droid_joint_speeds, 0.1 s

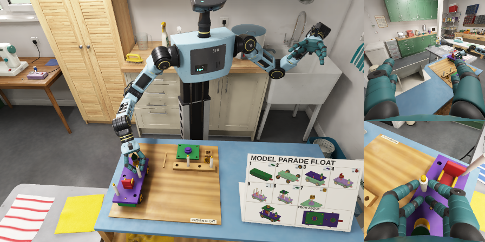R joints -21 37 31 107 58 -62 67, 456 -477 118, 67 9 -74, 14 -99 0, 14, tips 19 -16 131, 19 14 131, -19 8 130, -19 -9 130. L joints 12 45 47 117 -66 89 -120, 402 338 501, 59 -79 -17, -80 -59 -7, 112, tips 19 66 131, 19 -66 131, -19 -66 131, -19 66 131. Torso joints 839. Base. Camera 1114 -428 945, -72 19 -66, 29 95 -4

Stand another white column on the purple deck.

[0.00, 0.00, 0.00, 0.00, 0.00, 0.00, 0.00, 0.71, 0.000, 0.017, 0.000, 0.000, -0.010, -0.001, 0.000, 0.010, -0.001, 0.000, -0.011, -0.001, 0.00, 0.00, 0.00, 0.00, 0.00, 0.00, 0.00, 0.00, 0.000, 0.000, 0.000, 0.000, 0.000, 0.000, 0.000, 0.000, 0.000, 0.000, 0.000, 0.000, 0.000, 0.000, 0.000, 0.00]
